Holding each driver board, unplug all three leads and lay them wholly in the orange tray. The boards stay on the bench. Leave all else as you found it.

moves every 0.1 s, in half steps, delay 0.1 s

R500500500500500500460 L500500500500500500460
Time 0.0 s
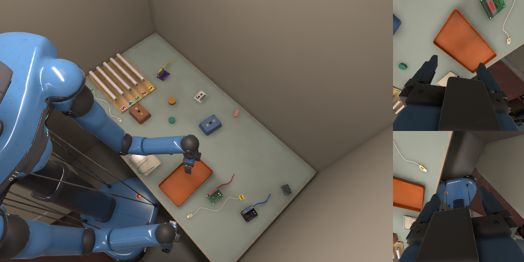C565 R477816268500600500476500403094e399772262 L499806352500600500476500403094e424772363

R516494510506504496460 L510488491498496495460
R542484524517512489460 L526468480495488485460
R570476536526520482460 L544450467490482475500
R588470544533526478460 L555436458488476468460
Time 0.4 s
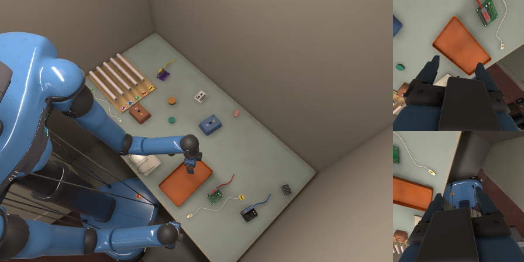C565 R486813272508599511469513406063e403771262 L504799348511599496484498401072e425772362

R598466548537528475460 L563436450487470470460
R599464548537528473460 L568446446487468476467
R599462548540528472461 L572462443489466490500
R598460548540528472500 L570480440489464507500
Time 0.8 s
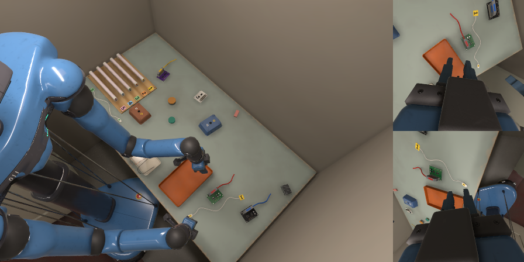C565 R507806283531589533456544422010e411769261 L519788337528596493507490401024e434769358

R600460547537528473500 L570492436491462520500
R600462547537530473500 L570496436493460525500
R599460544537528473500 L567500439497460526500
R595460543537528473500 L564500440501464528500
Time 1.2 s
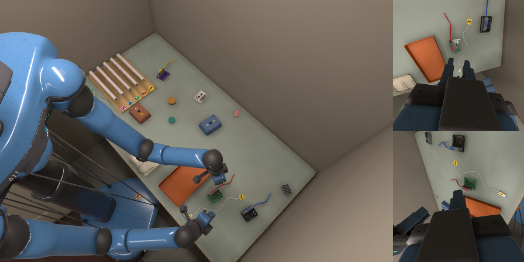C565 R529797293555569546453572448000e417766262 L534787323513599495538490408024e456757349

R582464538534524476500 L554498449501468526500
R564470529526520480500 L542498460503474520500
R540480519517514487500 L523498476502484513500
R516490508 L508498490
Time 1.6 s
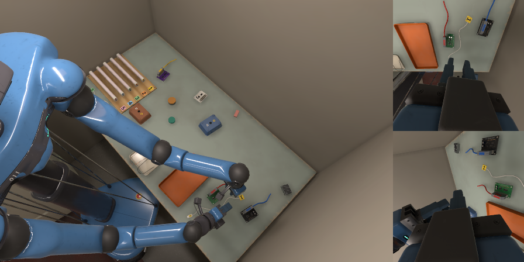C565 R544791299570551549458586471000e422764264 L544787313497600498556500417024e471742342

L500498500
hold
hold
hold
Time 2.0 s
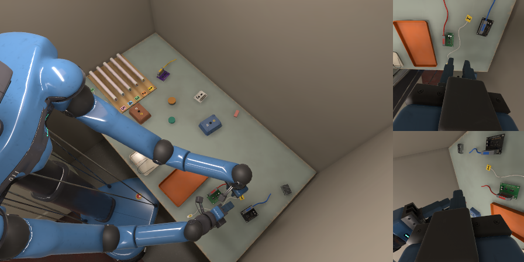C565 R544791300571550549458586472000e422764264 L544787313497600498557500418024e471741342

hold
B503501499
B509502497
B515504494
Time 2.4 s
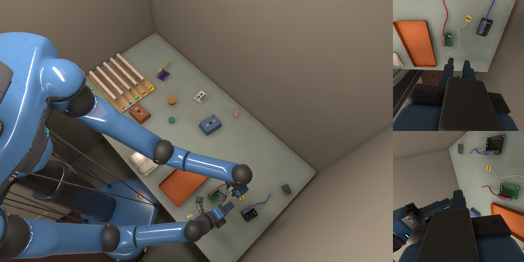C565 R545790299571550549458586472000e424764264 L545786313498600498556499417024e473741341

R504504499500500500500 B520506492
B524507491
B527507491
R502500501 B528507490
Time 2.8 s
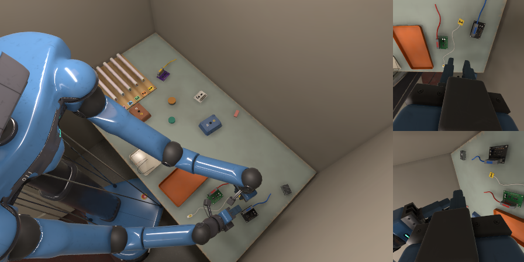C565 R555791295573550547458586473000e433764263 L556787309497600498554500416024e484741339

B528507489
B526507490
B522506492
B518505493
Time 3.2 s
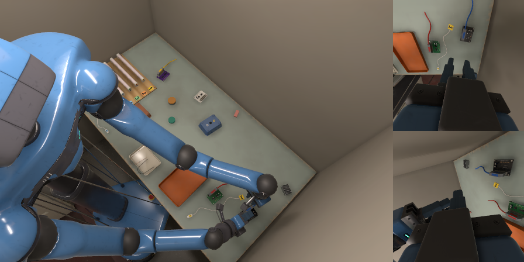C565 R567791289574550545457586474000e443764261 L567787303497600498551500414024e496741336

B513504495
B507502497
hold
hold
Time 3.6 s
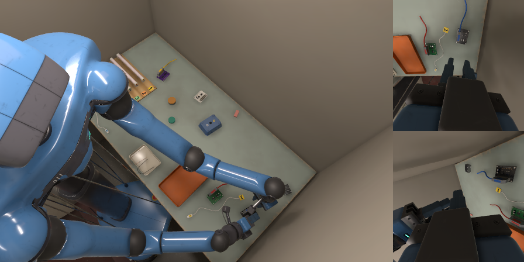C565 R570791288574550544456586475000e446764261 L571787301497600498550500414024e500741335

hold
hold
hold
hold
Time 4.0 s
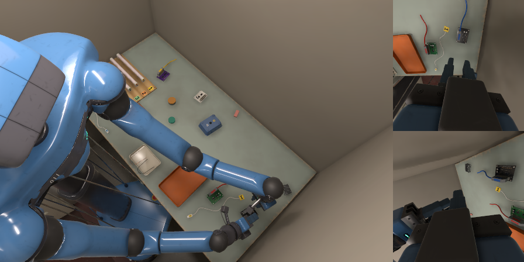C565 R569791288575550544457587475000e446764261 L570787301497600498550499414024e500741335

R502504501 L502504501
R498510499e500510500 L498508499e500510500
R497518501e500524500 L496518499e500524500
R498530499e500536500 L498530499e500536500
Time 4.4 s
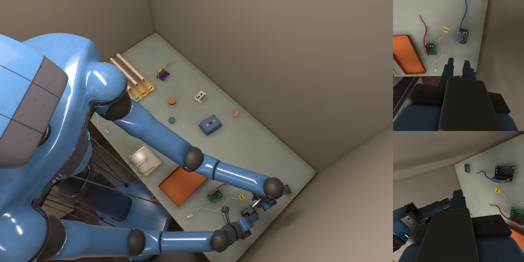C565 R570794288574550544457586475000e446766261 L571789301497600498551499414024e500744335

R500540500e500540500 L500542500e500540500
R500550500e500540500 L502552501e499542502
R500550500e500540500 L502550501e499542502
R500542500e500540500 L500542500e500542500
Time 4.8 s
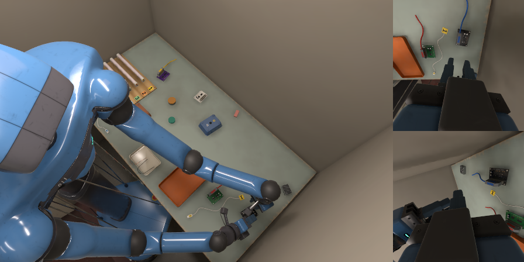C565 R570804288574550544457586475000e446775261 L571800301497600498551500414024e500753335

R500538500e500540500 L498538499e500542500
R498538499e500540500 L497538501e500542500
R498542499e500540500 L499540502e500540500
R500540500e500540500 L500538500e500540500
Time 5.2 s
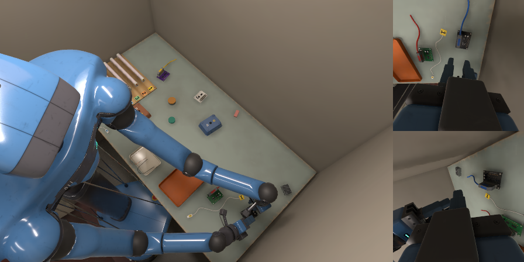C565 R569813288575550544457586475000e446784261 L571809301497600498550500414024e500762335

R500540500e500540500 L500540500e500540500
R500536500e500540500 L500538500e500540500
R500538500e500540500 L500538500e500540500
R499538502e500540500 L500538500e500540500
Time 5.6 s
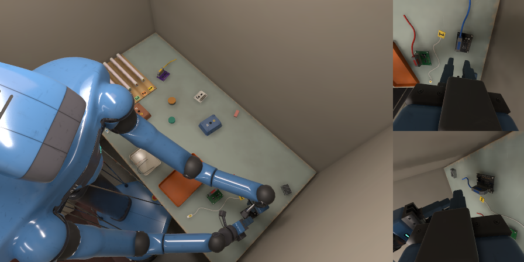C565 R570822287574550544457586475000e446793261 L571818301497600498551500414024e500771335

R499540502e500540500 L500540500e500540500
R500538500e500540500 L500538500e500540500
R500540500e500540500 L500540500e500542500
R500540500e500542500 L500540500e500542500
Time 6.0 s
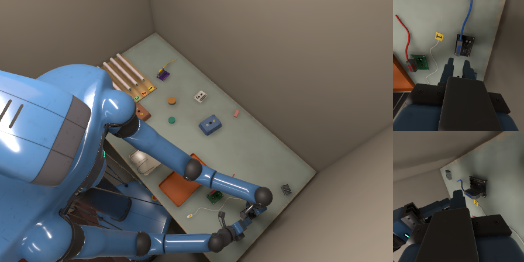C565 R570830288574550544457586475000e446801261 L571826301497600498551499414024e500779335

R498540499e500542500 L498540499e500542500
R498534499e500542500 L498532499e500540500
R500524500e500536500 L500524500e501536498
R500512500e500522500 L500512500e502520501
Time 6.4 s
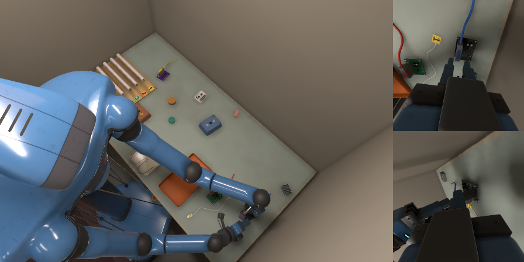C565 R570838288574550544457586475000e446808261 L571833301497600498551500414024e500786335

hold
hold
hold
hold
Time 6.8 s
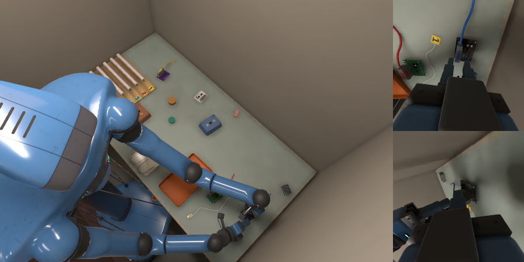C565 R570838288575550544457587475000e446811261 L571834301497600498551499414024e500789335

hold
R509508505 L503518503
R517518512 L506534506
R522524516 L506542506500498500500
R523526519500498500500 L505542504
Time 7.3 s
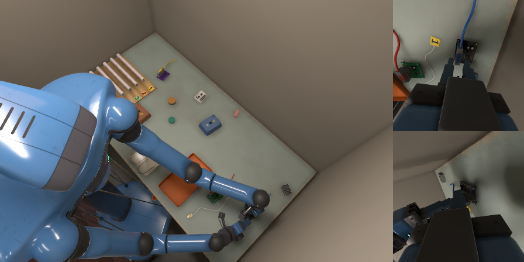C565 R572841289574550544457586475000e449809261 L571839302497600498551500414024e500789335

R519524518 L502538501
R514522514 L500530500500500500476
R509518510 L500516500
R505516510 L500504500
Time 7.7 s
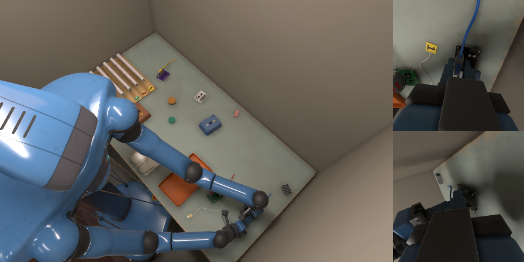C565 R576846293574550545457587474000e454806263 L572847302497600498551500414024e501789335

R501518509
R497524508
R494530506
R490542505 L502500501
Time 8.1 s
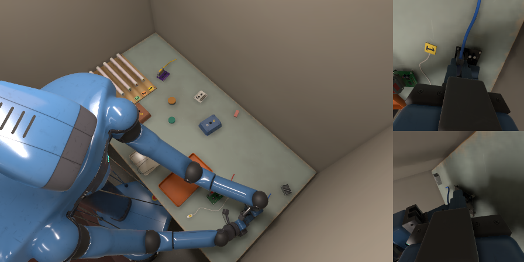C565 R577849294575549545458587475000e454806263 L572847302497600498551500414013e501789335

R488550504 L503500499
R488556504 L504500499
R488556504
hold
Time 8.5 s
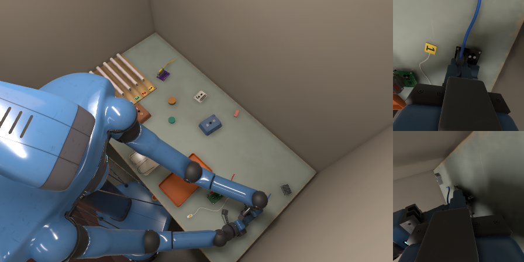C565 R577849294577545545461589476000e455806263 L572847302497600498551499414013e501788335

hold
R487556506 L504494499497500508500
L506486500489500519500
L506478500
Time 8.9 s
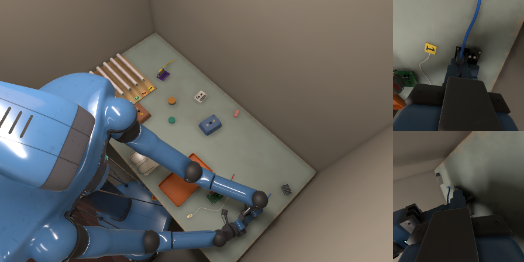C565 R577849294577545545462589477000e454806263 L572847303494600496551500414013e504786336

L505478498504500495500
L503480497514500478500
L503482497517500470500
hold
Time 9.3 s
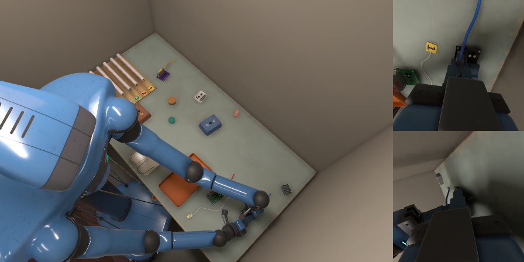C565 R577849294577545545462589477000e454806263 L572846303500600501551501414013e498791335

L507486498495500507500
L509488499485500524500
R487556506 L511488500480500531500
L509486499488500517500
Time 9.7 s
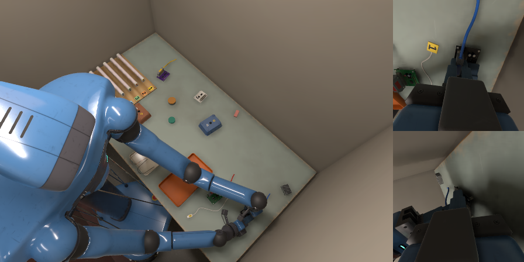C565 R577849294577545545461589477000e454806263 L572845303493600497551501414013e504784335

L505486498503500491500
L504488495513500475500
L504488495518500468500
L505490498509500482500
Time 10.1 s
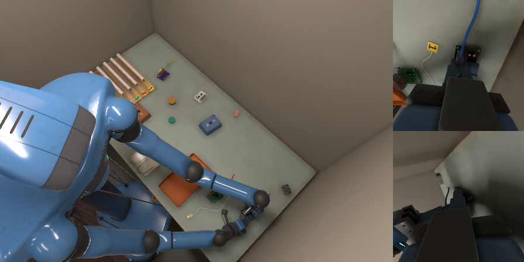C565 R577849294577545545461589477000e454806263 L572844303500600501551501414013e498791334

L507494498493500508500
L509494499487500519500
L506504502493500513500
hold
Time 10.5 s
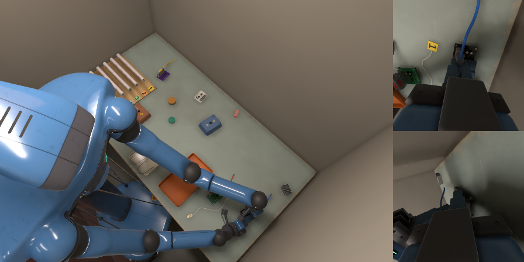C565 R577850294577545545462589477000e454806263 L572842302498600498551499414013e501788335

hold
hold
R488550504 L506502500
R488540504e501486503 L506492500e500486500
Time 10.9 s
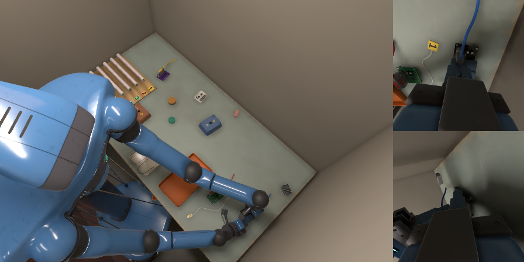C565 R577850294577545545462589477000e454806263 L572842302497600498551500414013e501788335

R488524504e501468503 L504476499e500470500
R488502504e501458503 L504462499e500460500
R490476503e497460501 L502452501e500458500
R496458501e499460502 L499450502e500458500
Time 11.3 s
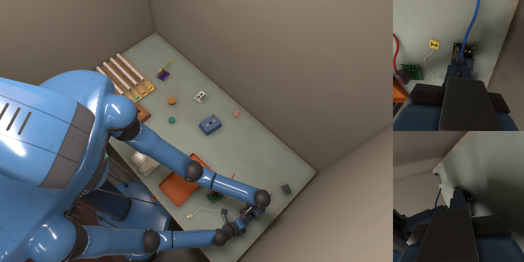C565 R576849295575548545459588475000e454801263 L573837302497600498551500414013e501783335

R498456499e502458501 L497456501e500458500
R498460499e502458501 L498460499e500460500
R500462500e502458501 L498462499e500460500
R500462500e502458501 L500464500e500460500
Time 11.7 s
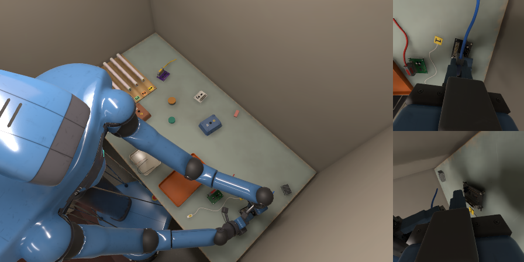C565 R575839295574550545457587474000e454790263 L573826302497600498551500414013e501772335

R500462500e500458500 L500462500e500460500
R500460500e500460500 L500460500e500460500
R500460500e500460500 L498460499e500460500
R498464499e500460500 L497464501e500460500
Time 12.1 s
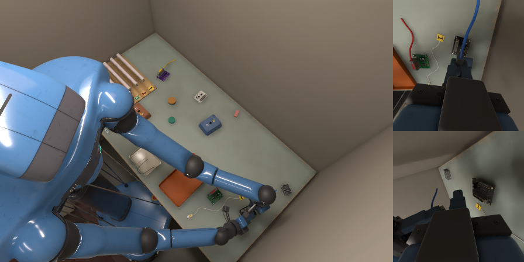C565 R575830295574550545457587474000e454781263 L573817302497600498551500414013e501763335

R498476499e504458501 L499476502e499462502
R500490500 L500490500
hold
hold
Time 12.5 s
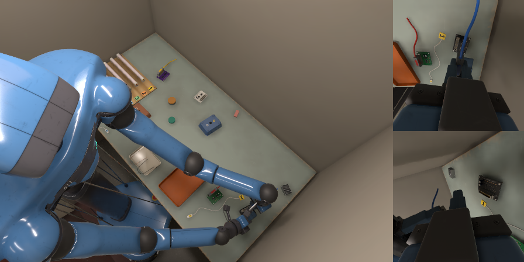C565 R575826295574550545457587474000e455776263 L573813302497600498551500414013e501758335

hold
hold
R497498501 L478498515498498495500
L454500532497496490500
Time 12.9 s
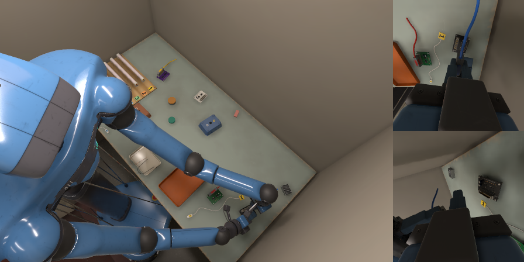C565 R575826295574550545457587474000e455776263 L572813302497600498551500414013e499761336

L434502547496494488500
L423498553497494486500
L416498555497494484500
L415500552497494484500
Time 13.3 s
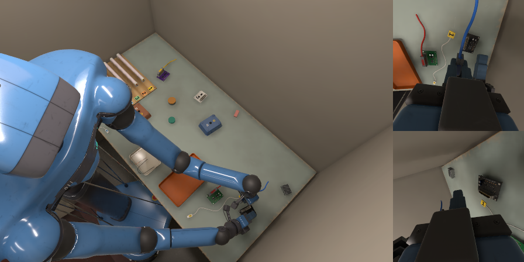C565 R575826295574550545457587474000e455776264 L558813313508600495554491416013e479779346

L413502547497494486500
L410500542496494488500
L406500536496492492500
L404500531498490499500
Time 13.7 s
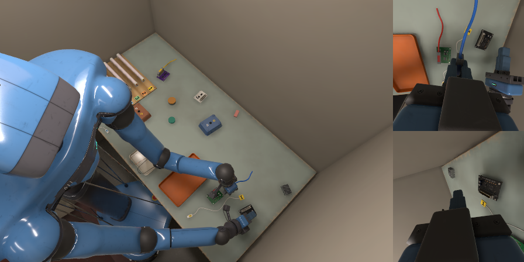C565 R575826295574550545457587474000e455776263 L539813323519598492557483419013e457789355

L401500526499490502500
L401500522500492500500
L400500519500492500500
L400502519498492499500
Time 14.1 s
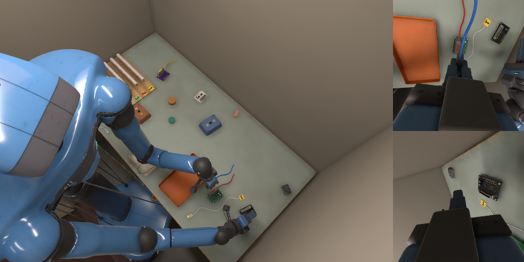C565 R575826295574550545457587474000e455776264 L518813328520598493562482423013e438792362

L398508517498490499500
L401514509499490502500
L410532495504490508500
L421554482508490513500
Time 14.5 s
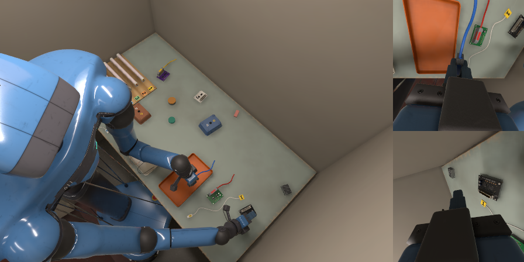C565 R575826295574550545457587474000e455776264 L496815331520598494567482428013e420790373

L443570469509490516500
L461576461510492519500
L476564461509494516500
L485546471507496511500
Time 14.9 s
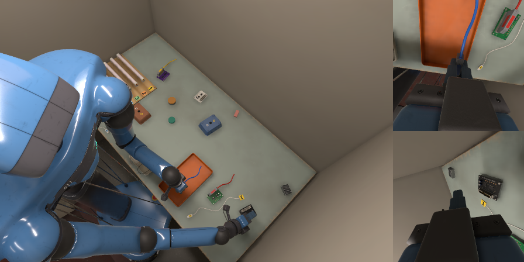C565 R575826295574550545457587474000e455776264 L484830324509600503573496432013e423790375

L491524484502498507500
hold
hold
hold
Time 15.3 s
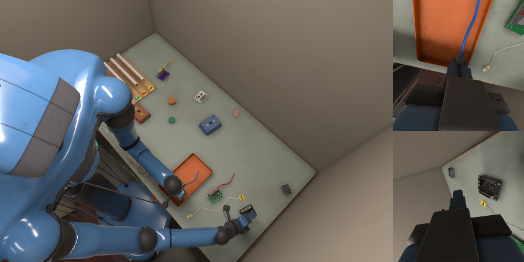C565 R575826295574550545457587474000e455776264 L483835321505600505575500433013e425790374

L503520499497500503500
L503540499491500507500
L502546501491500507500
L500542500494500506500
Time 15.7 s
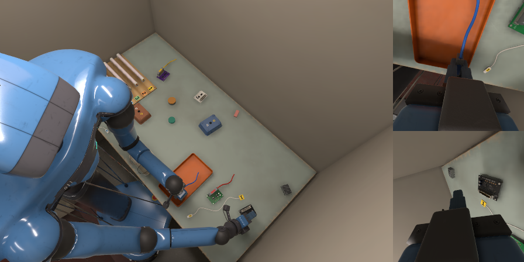C565 R575826295574550545457587474000e455776264 L483841321501600501575500433013e424790374

L498538499494500504500
L499532497495500502511
L500520500
hold
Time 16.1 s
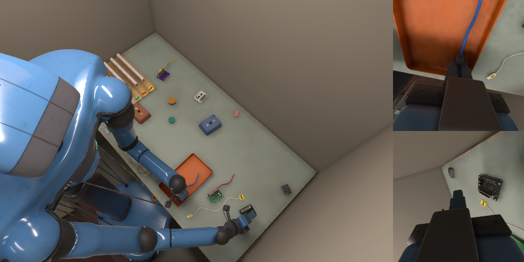C565 R575826295574550545457587474000e455776264 L483848321498600497575500433013e423790374

L500504500
hold
hold
hold
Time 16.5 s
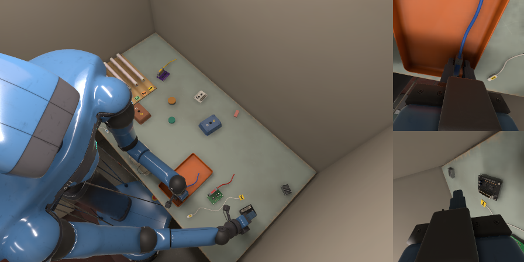C565 R575826295574550545457587474000e455776264 L483849321498600497575500433024e423790374

hold
hold
hold
R478506507500496500500 L500472500
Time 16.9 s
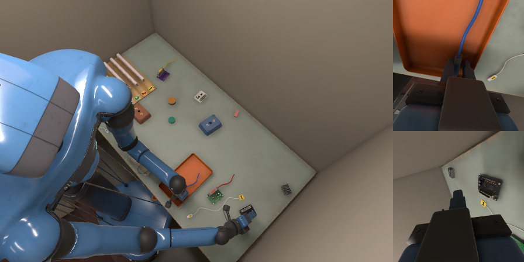C565 R575826295574550545457587474000e455776264 L483849321498600497575500433024e423790374

R456512516497492501500 L506446500
R435518521497488501500 L526434503500506500500
R423518525499486502500 L549438505503510499500
R416522527499484504500 L572460507503510499500
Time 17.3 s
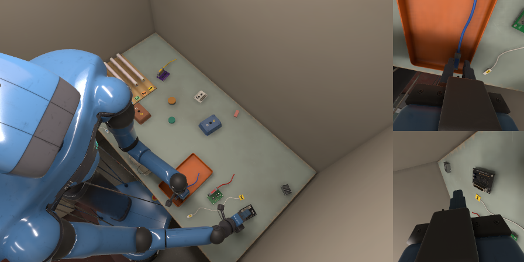C565 R565829298571551549458586470000e443782263 L487838321498600497573499431024e427791370

R418522528497484503500 L590486509503508499500
R417524530497484501500 L598500510503506499500
R417524530499484502500 L598500510501506498500
R418522528499484504500 L598500510501508498500
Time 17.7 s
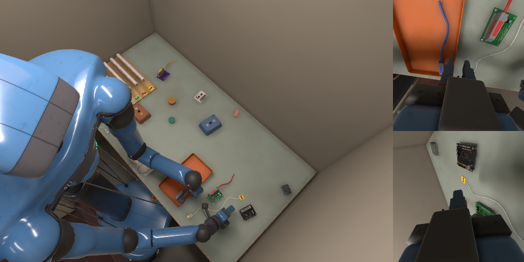C565 R546834305563554556460584464000e429788263 L507835323499600499568500427024e441792360

R422520527499484504500 L592500510503508499500
R437516522499488502500 L576498508503508497500
R457512514499492502500 L556498505501508496500
R478506509 L529500502501506498500
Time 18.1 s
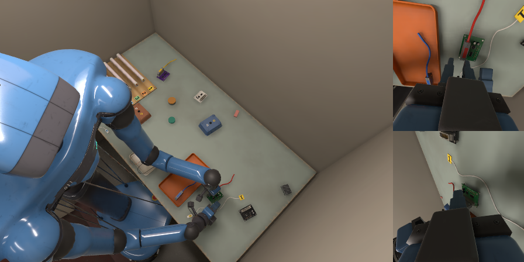C565 R531838310557556561462583459000e419790263 L525835325500600500564500423024e454790355

R492502504500498500500 L508500501
hold
hold
hold
